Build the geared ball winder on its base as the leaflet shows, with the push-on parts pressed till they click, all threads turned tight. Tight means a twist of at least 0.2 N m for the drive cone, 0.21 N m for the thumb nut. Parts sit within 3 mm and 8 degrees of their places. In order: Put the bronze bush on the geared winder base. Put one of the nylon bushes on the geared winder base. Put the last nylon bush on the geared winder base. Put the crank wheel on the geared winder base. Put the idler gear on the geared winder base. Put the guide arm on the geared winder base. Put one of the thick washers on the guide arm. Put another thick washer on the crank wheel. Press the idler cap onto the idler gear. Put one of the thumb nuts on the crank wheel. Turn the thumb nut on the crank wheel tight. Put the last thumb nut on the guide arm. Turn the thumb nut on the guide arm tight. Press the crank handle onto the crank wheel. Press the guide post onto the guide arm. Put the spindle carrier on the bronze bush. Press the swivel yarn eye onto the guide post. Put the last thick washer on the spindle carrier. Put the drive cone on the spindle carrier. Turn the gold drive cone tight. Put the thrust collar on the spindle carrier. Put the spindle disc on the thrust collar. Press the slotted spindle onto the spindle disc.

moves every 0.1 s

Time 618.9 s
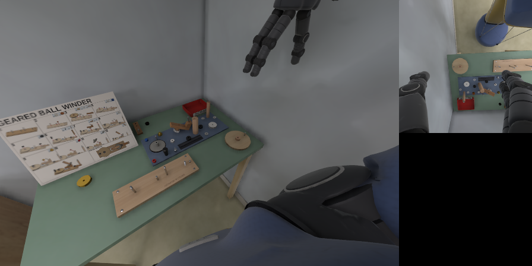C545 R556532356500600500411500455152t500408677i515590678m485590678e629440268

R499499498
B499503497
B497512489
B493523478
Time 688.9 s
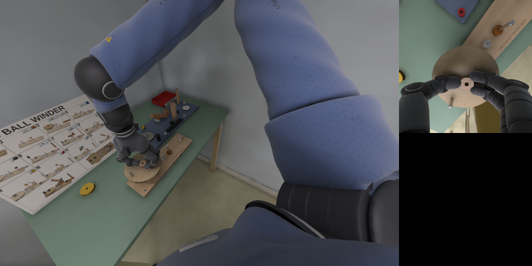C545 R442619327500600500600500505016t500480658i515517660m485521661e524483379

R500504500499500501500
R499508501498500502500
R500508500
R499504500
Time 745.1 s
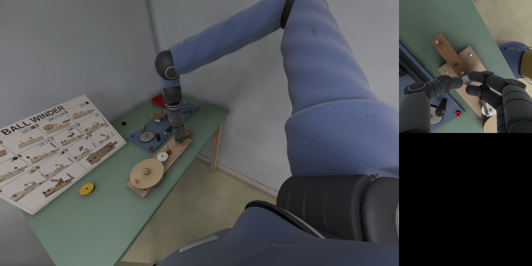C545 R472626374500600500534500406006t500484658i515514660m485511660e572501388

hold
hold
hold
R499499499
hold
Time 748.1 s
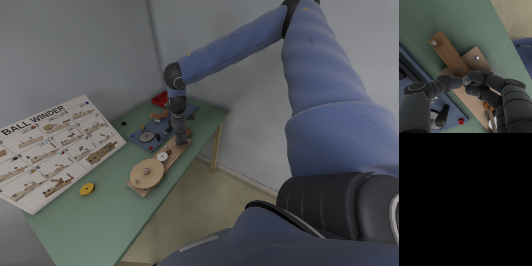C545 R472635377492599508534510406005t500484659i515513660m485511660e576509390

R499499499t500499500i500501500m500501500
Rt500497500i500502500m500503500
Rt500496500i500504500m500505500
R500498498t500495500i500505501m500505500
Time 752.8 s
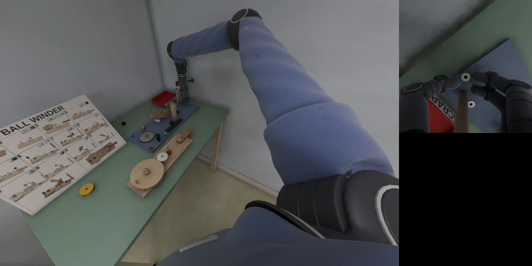C545 R471635479500600500534500406021t500478659i515521660m485521660e540519395

hold
hold
hold
R499498498
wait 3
R500504498
R499510498e494517504
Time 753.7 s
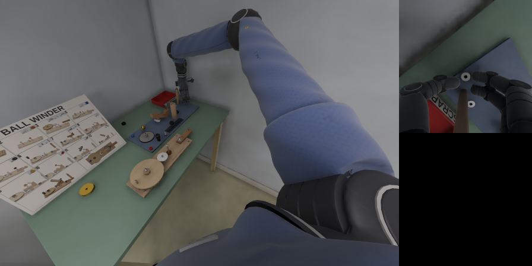C545 R471635478500600500534500406021t500478659i515521660m485521660e540519395

R499512498e494520505
R499510499e496518504
R500504498500500500500e495513503
hold
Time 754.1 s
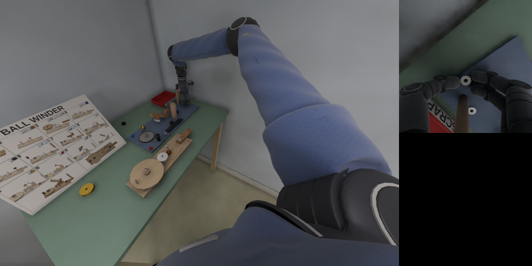C545 R471640478500600500534500406021t500478658i515520660m485521660e540524396

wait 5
R499498499
R499497499
hold
hold
hold
Rt500505500i500495500m500496500
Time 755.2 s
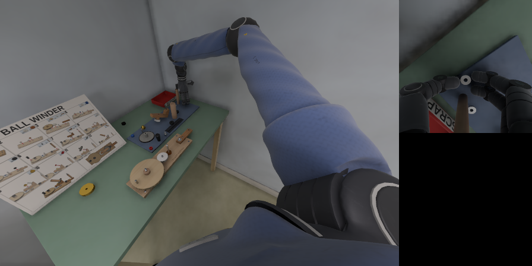C545 R470640478500600500534500406021t500478658i515520660m485521660e540524397

hold
Ri500495500m500496500
Rt500503500i500495500m500496500
Rt500503500i500495500m500496500
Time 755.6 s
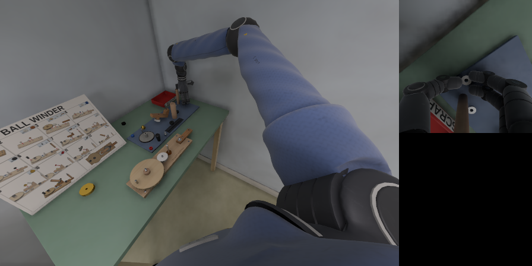C545 R470640478500600500534500406010t500483659i515514660m485516660e540524397

Rt500503500i500495500m500496500
Rt500499500i500498500m500500501
Rt500501499i500499499m500499500
Rt500502498i500498498m500498499
hold
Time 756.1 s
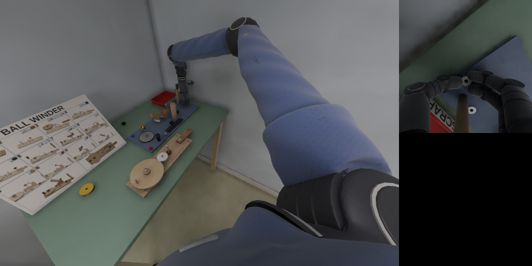C545 R470640478500600500534500406009t500483659i515513660m485515660e540524397

Rt500504499i500497499m500497499
hold
Rt500504498
hold
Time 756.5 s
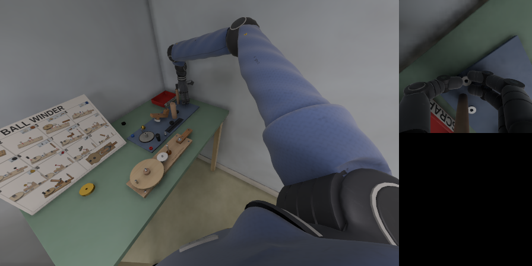C545 R470639478500600500534500406008t500483659i515513661m485516661e540524397

hold
R500492498
R500484498
R500474499
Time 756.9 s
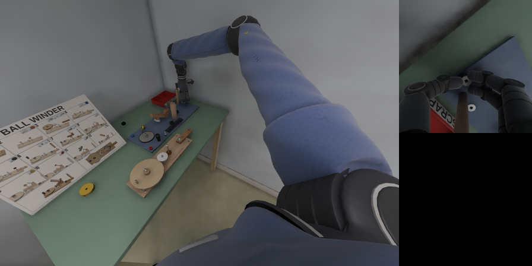C545 R471638478500600500534500406008t500483659i515513661m485516661e540523396

R500467499
R499459499
R499453497
R498447491500499499500
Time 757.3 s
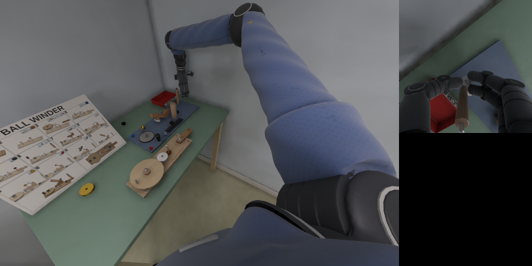C545 R471621478500600500534500406008t500483659i515513661m485516661e541514394

R496447481500496499500
R493460462499494500500
R491478445499493500500e525479493
R490492437499493500500e527485494
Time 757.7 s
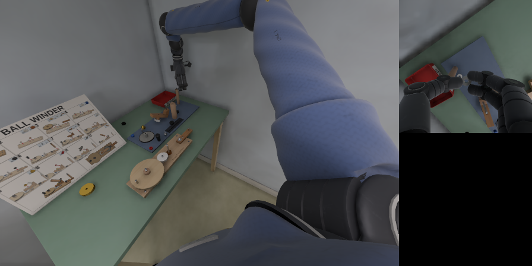C545 R468605464500600501541501409008t500483659i515513661m485516661e549502390

R489497435499492500500
R488499434499492500500
R488498433499492500500e515492496
R488499433498492500500e507482492
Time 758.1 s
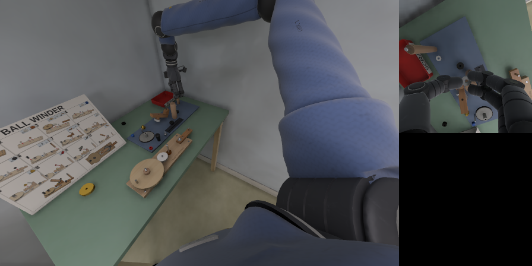C545 R463604437500600502551501414008t500483659i515513661m485516661e559497387

R488499434498492500500e504482492
R488499434498492500500e504490495
R488499433498492500500e503496497
R489499434498492500500e500497498
